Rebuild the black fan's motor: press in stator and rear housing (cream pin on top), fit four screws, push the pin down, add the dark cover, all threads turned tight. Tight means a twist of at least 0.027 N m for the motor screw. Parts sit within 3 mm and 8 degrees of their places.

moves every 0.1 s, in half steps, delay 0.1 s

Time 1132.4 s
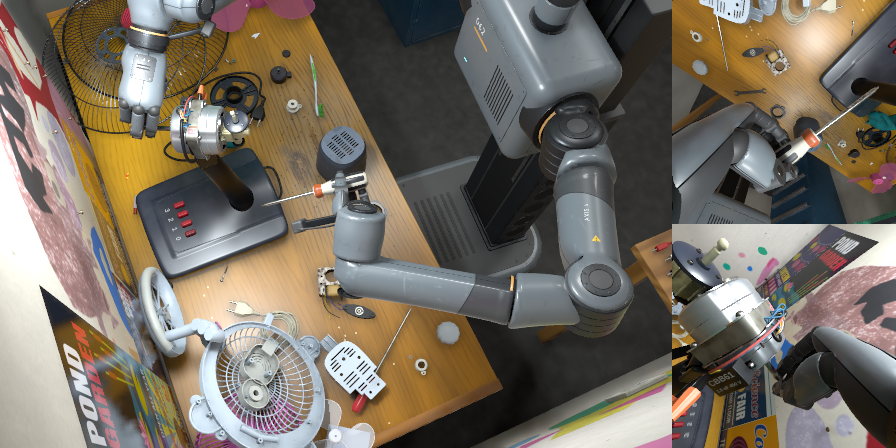C568 R432746390475595479497478402001t517536623i524554624m506553624r486543556e503735481 L517773374483542589470412536021t517473623i525435624m506435625r486435621e601724312

L497590512447466475500r498504499e442484514
L491594515447466475500m500513494r498504499e419490521
L488598516448466473500r498504499e399496532
L485598517449464472500r498504499e386500545
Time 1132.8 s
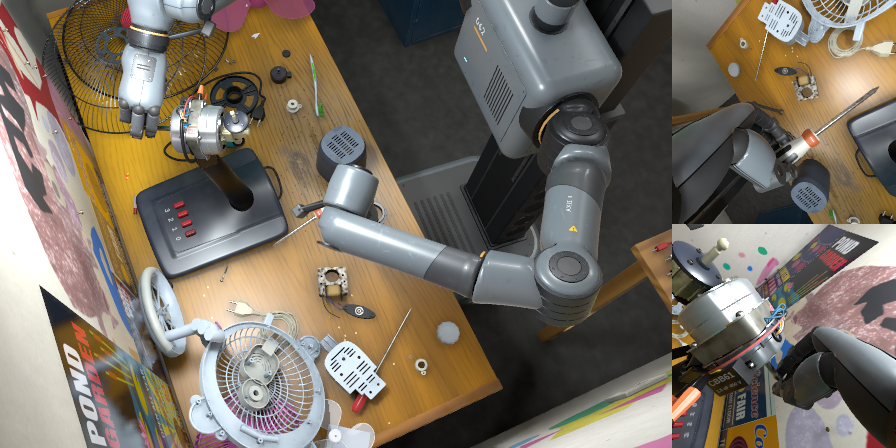C568 R432746390475595479497478402001t517536623i524554624m506553624r486543556e503735481 L515795375476575561445438555021t517473623i525435624m506435624r486435621e585722317

L485596517449464472500m500512495r498504499
L485594517449466472500r498504499
L486588515450466470500r498504499
Rt503530486 L490584513453466469500r498504499
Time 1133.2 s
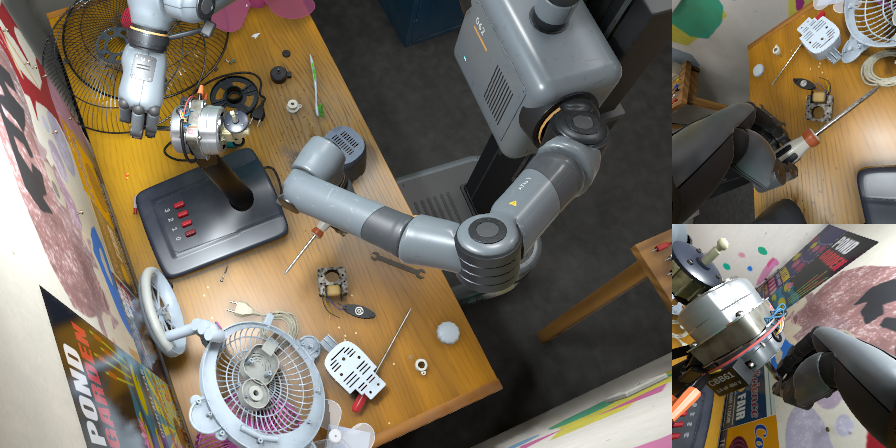C568 R432746390475595479497478402001t517536623i524554624m506553624r486543556e503735481 L512816377484596523421474555021t517473623i525435624m506435624r486435621e560726333

L498578508465476476500r498504499
L502572504481488489500r498504499
L504566498r498504499
L505564496r498504499
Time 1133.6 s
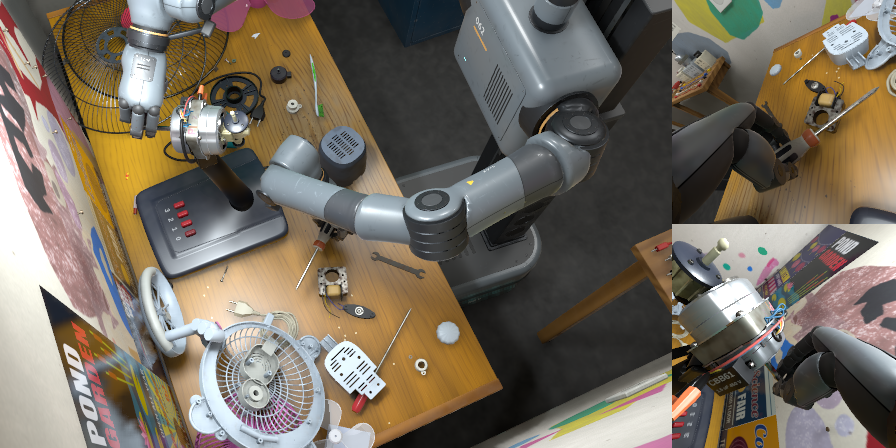C568 R432746390475595479497478402001t517536623i524554624m506553624r486543556e503735481 L512832378493600504413492548021t517473623i525435624m506435624r486435621e550737343

L505552496r498504499
L502532497500500500500r498504499
L501518498r498504499
L502516501r498504499
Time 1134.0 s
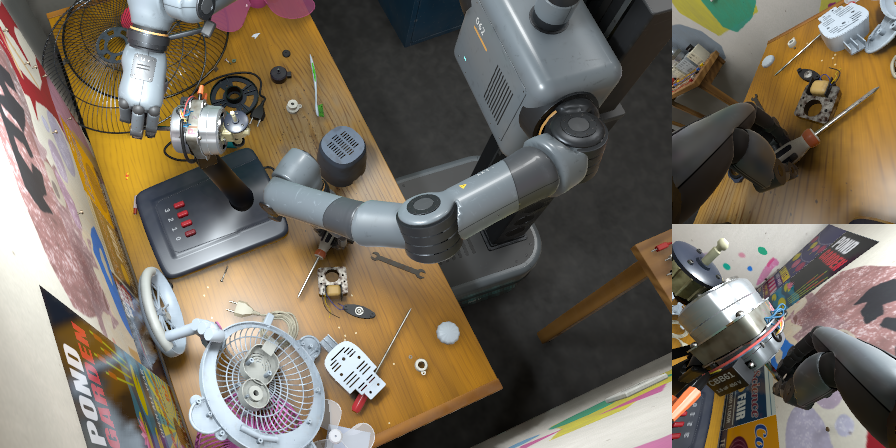C568 R432746390475595479497478402001t517536623i524554624m506553624r486543556e503735481 L513840377493600504413492548021t517473623i525435624m506435624r486435621e549742344

L502512501r498504499
Lr498504499
Lr498504499
Lr498504499
Lt506462483i499521492m500511495r499503499
L500500500t502482495i500510497m500505498r499501500
Lt500501500i500499500m500500501r500499500
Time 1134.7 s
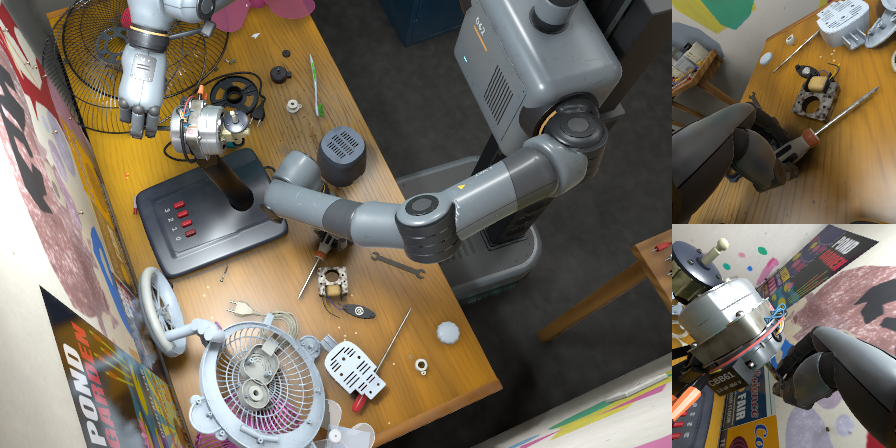C568 R432746390475595479497478402001t517536623i524554624m506553624r486543556e503735481 L513842377493600504413492548021t517473623i525435624m506435624r486435621e549743345

Lm500499500r500499500
Lt500501500i500499500m500498500r500498500
Lt500501500i500498500r500498500
Lt500503500i500496500m500496500r500496500
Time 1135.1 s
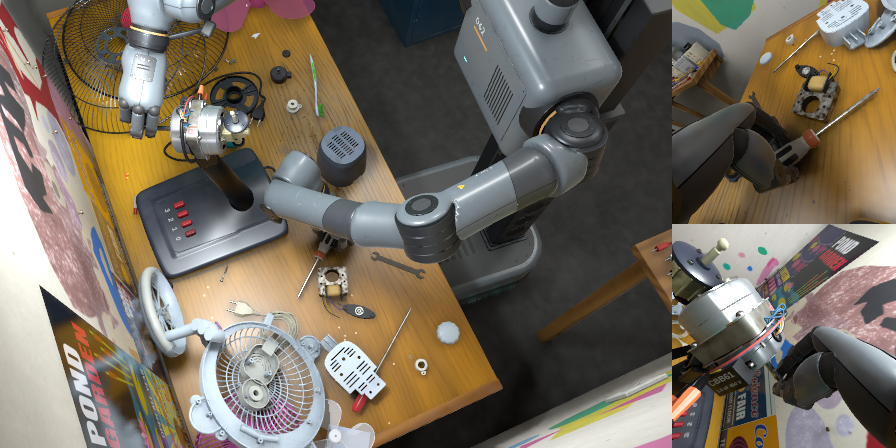C568 R432746390475595479497478402001t517536623i524554624m506553624r486543556e503735481 L513842377493600504413492548027t516476624i525433625m506433625r486433621e548743345

Lt500508500i501492500m500492500r499492500
Lt500505500i501494500r499494500
hold
Li500501500m500500499
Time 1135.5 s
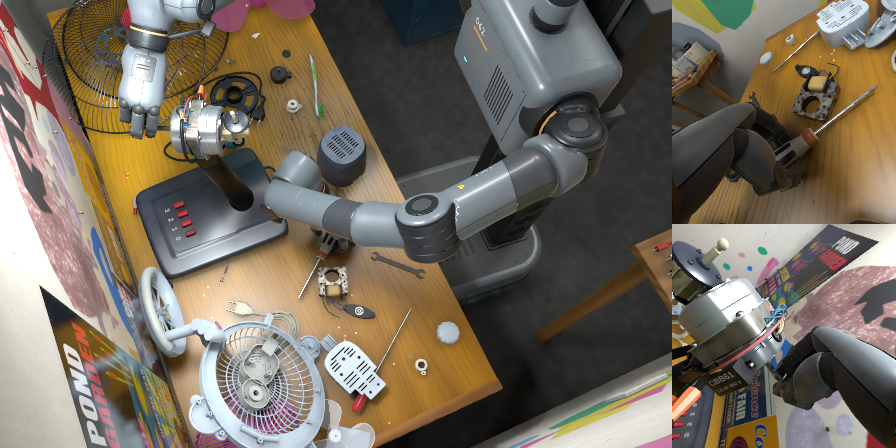C568 R432746390475595479497478402001t517536623i524554624m506553624r486543556e503735481 L513842377493600504413492548040t516481624i526425625m506425625r485426621e548743345

Lt501499500i500501500m500501500
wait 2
L503490499
L503472499
L504454498e509462489
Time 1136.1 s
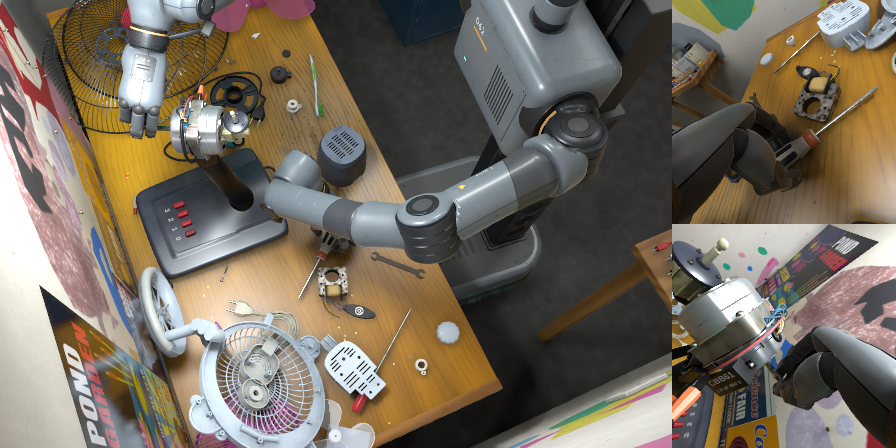C568 R432746390475595479497478402001t517536623i524554624m506553624r486543556e503735481 L513840377493600504413492548038t517481624i526426625m506426625r485426621e549741344

L505444499
L507432497
L507424497
L505442499
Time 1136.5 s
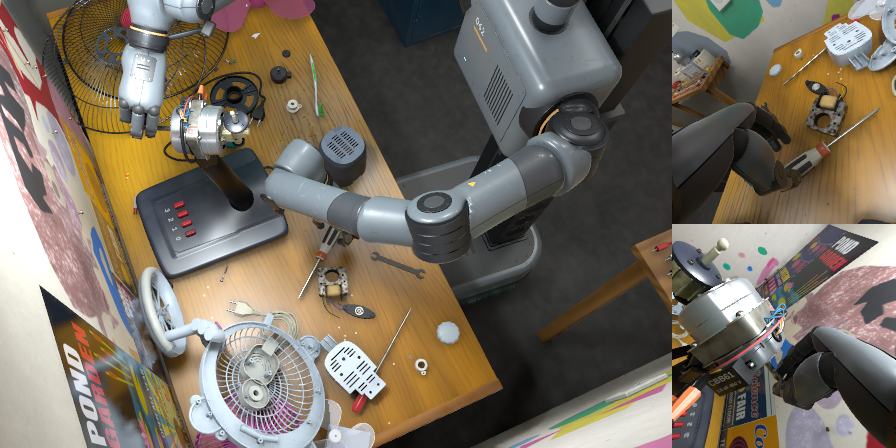C568 R432746390475595479497478402001t517536623i524554624m506553624r486543556e503735481 L514825376493600504413491548038t517481624i526426625m506426625r485426621e552732341

L503476499
L500496500
hold
hold
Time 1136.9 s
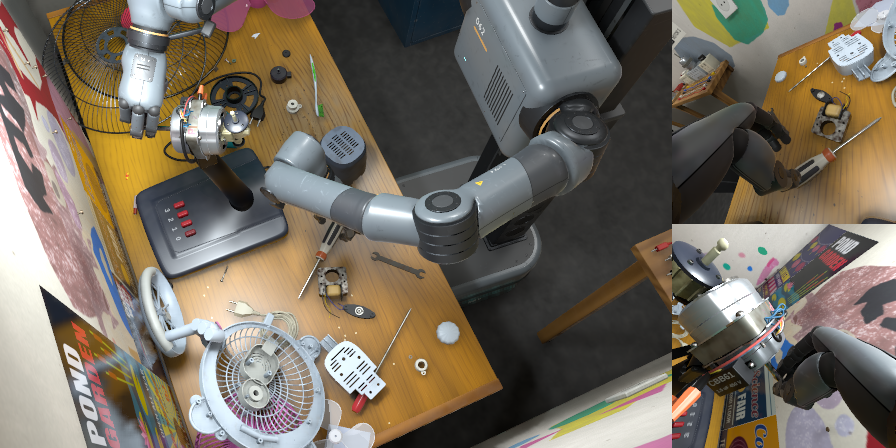C568 R432746390475595479497478402001t517536623i524554624m506553624r486543556e503735481 L514822376493600504413492548038t517481624i526426625m506426625r485426621e553730340

Lt499502500i500497501m500501499
Lt499510501i501489502m500513491r501507497
Lt500521501i502478501m500525476r502526483
Lt500527498i502475498m500526459r502533462
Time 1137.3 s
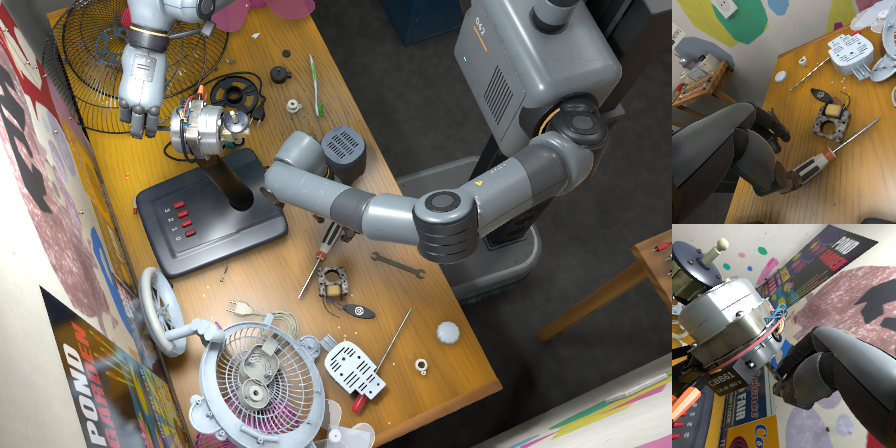C568 R432746390475595479497478402001t517536623i524554624m506553624r486543556e503735481 L514822376493600504413492548047t516491625i527413627m506441613r486438615e553730340

Lt501522497i502481497m500515465r501523457
Lr500507468
Lm500502493r500501486
Lm500500495r500500494
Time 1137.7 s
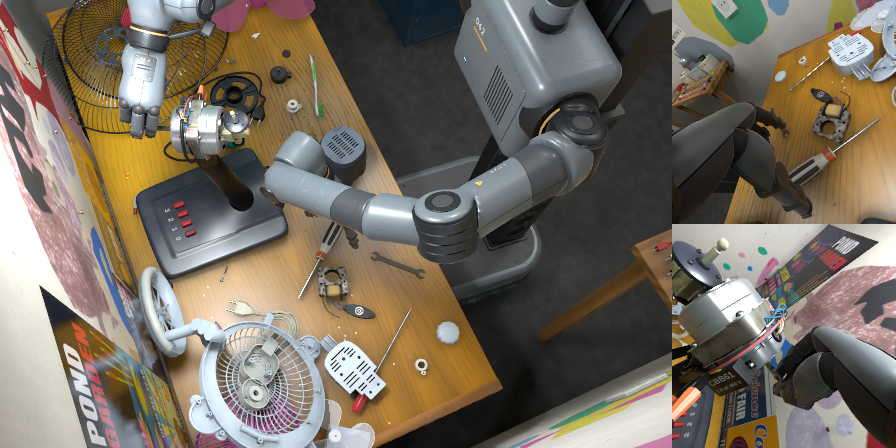C568 R432746390475595479497478402001t517536623i524554624m506553624r486543556e503735481 L514822376493600504413492548071t517513622i529394624m506457579r487460570e553730340

Lt500499500i500501500r500500496
L494498491501510503500t499494502i499507502
L485498482501522505500t500488502i499511501
L468496469502538508500t500486501i499515499
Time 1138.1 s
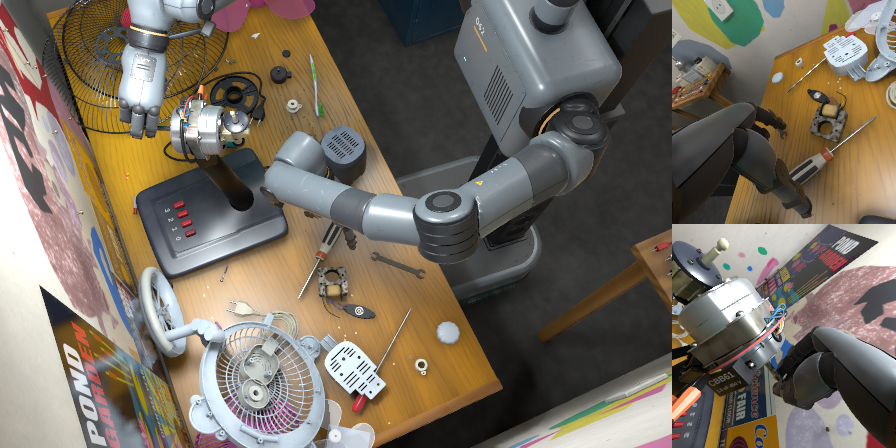C568 R432746390475595479497478402001t517536623i524554624m506553624r486543556e503735481 L513822374492599505417490555062t517508623i528402625m506456575r487460567e553729340

L449496460504552512500i499511496
L434498455506560513500i499510490
L425500457509562512500i499512486
L419502460510562511500t500499496i500511489
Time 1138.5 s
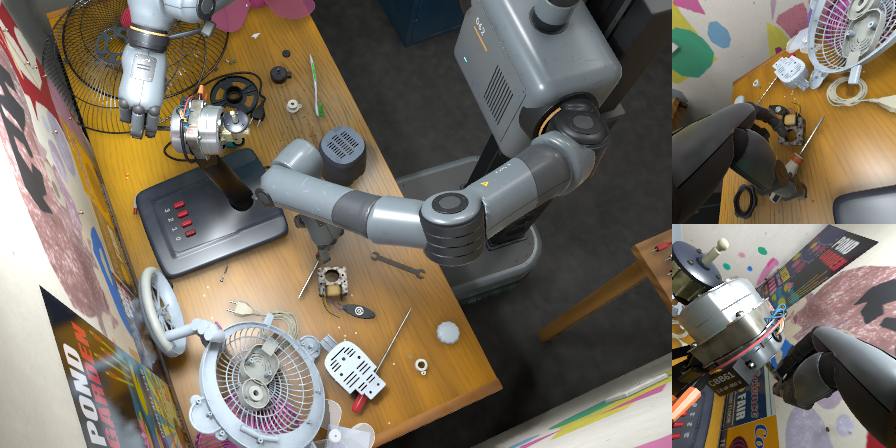C568 R432746390475595479497478402001t517536623i524554624m506553624r486543556e503735481 L499822366488598515447481583042t517496624i527420615m506456575r487460566e555727338

L415506462509562512500t500494491i499510494
L415508467509562512500t500489485i499509499e498508499
L415508470506562513500t500490487i499511500
L418508473503562514500t500491492i500505500
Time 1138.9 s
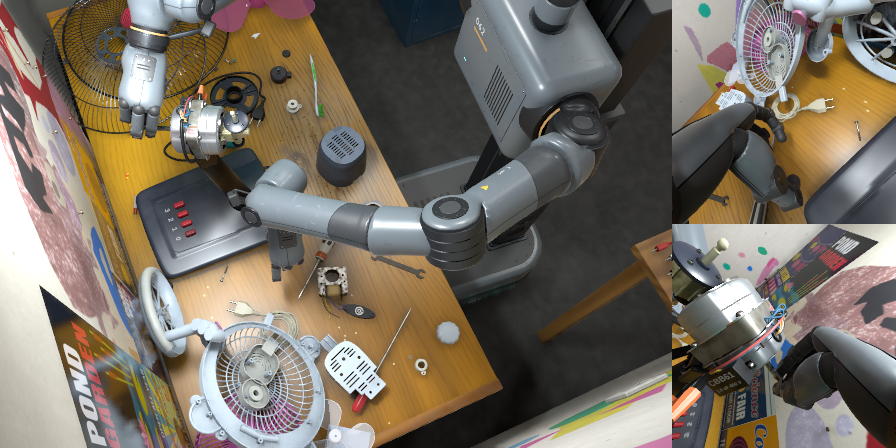C568 R432746390475595479497478402001t517536623i524554624m506553624r486543556e503735481 L481823359490596527491472596025t517485610i526433609m506456575r487460566e555730338

L423510477502564513500t500490497i500506499
L428510480498564511500t500489499
L435510484495562511500t500490500i500503500
L443510489493562512500t500496500i500501500
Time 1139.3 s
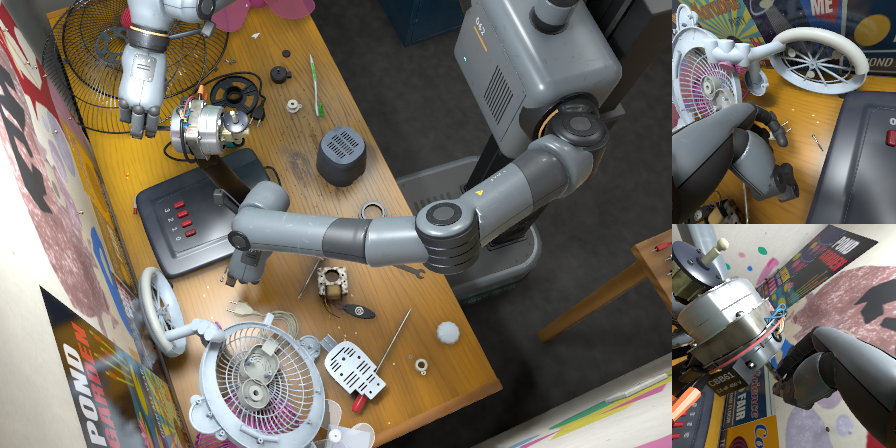C568 R432746390475595479497478402001t517536623i524554624m506553624r486543556e503735481 L466826355498596529538474589010t517473608i525438609m506456575r487460566e554736338

L451510491488562512500t500497498i499508497m500500498r500500499
L461508495484560511500t500502500i500501500m500500501r500500501
L469508497482560510500t500497501i500498501m500500501r500500501
L478508498479560508500t501492498i500504498m500500499r500500499
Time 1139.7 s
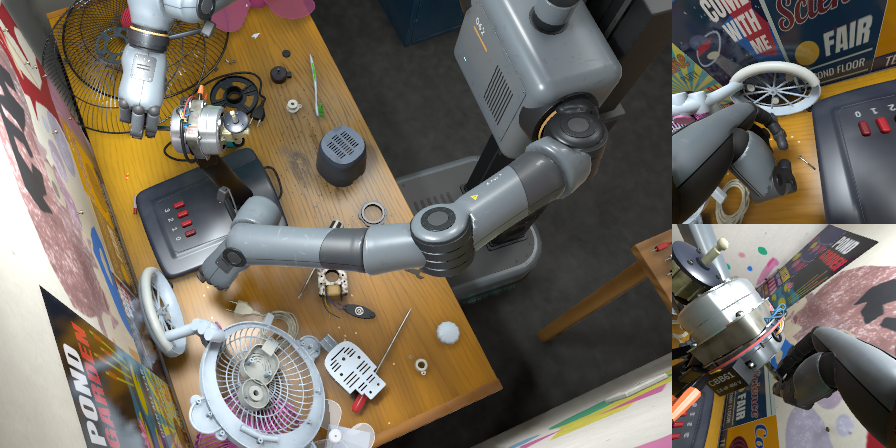C568 R432746390475595479497478402001t517536623i524554624m506553624r486543556e503735481 L457828354502598519575486564007t517471607i525440608m506456575r487460567e553740338

L486508501476558509500t500501500i500498500m500500499r500500499
L492510502477550507500t499500500m500500501r500499500
L499518502481542505500i500496502m500500501r500500501
L502530501486526503500t500499501
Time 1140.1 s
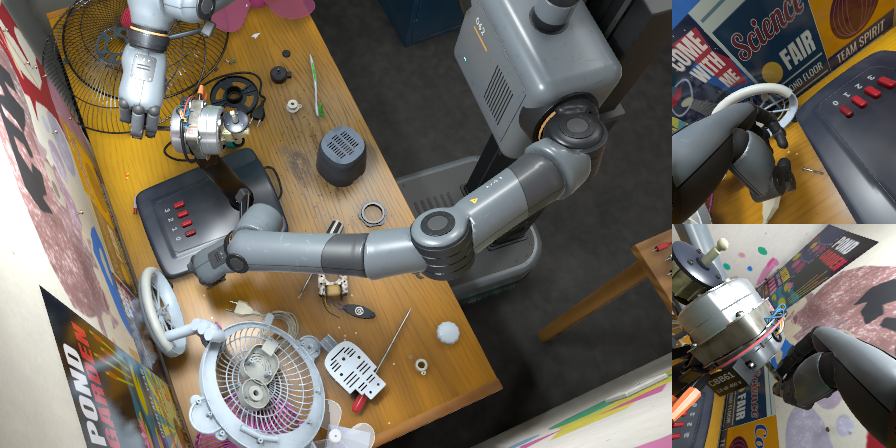C568 R432746390475595479497478402001t517536623i524554624m506553624r486543556e503735481 L455830353502600502595498533005t517469607i525439608m506456575r487460566e554742337

L502542501495510501500
L499534502
L500516500
hold
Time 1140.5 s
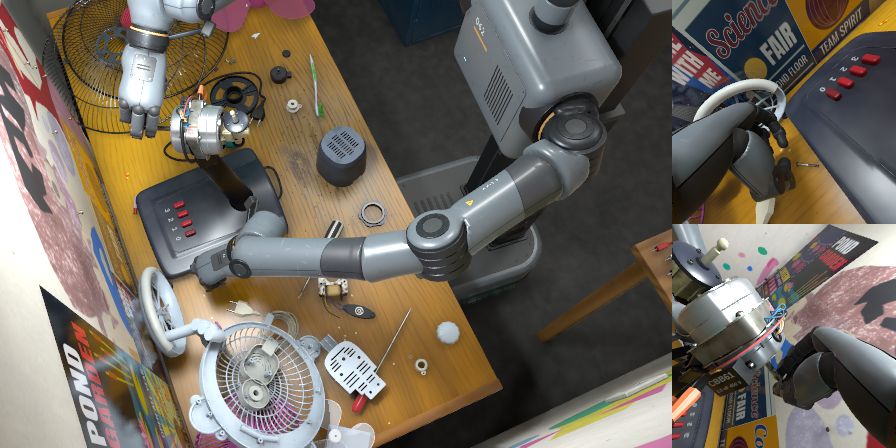C568 R432746390475595479497478402001t517536623i524554624m506553624r486543556e503735481 L455837353501600499596499528004t517468608i525439609m506456575r487460567e553746338

hold
hold
hold
L502514501
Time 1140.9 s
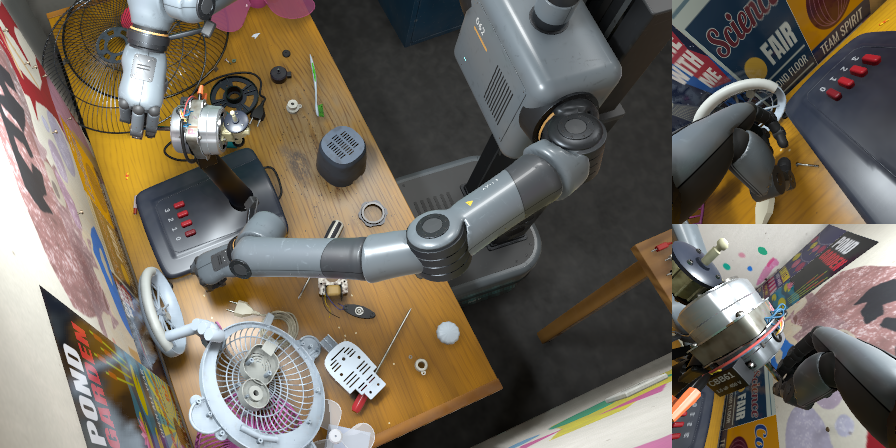C568 R432746390475595479497478402001t517536623i524554624m506553624r486543556e503735481 L455837353501600499596499528004t517468608i525439609m506456575r487460567e553746338

L501530503
L502538504500498500500
L502532504
L502520501
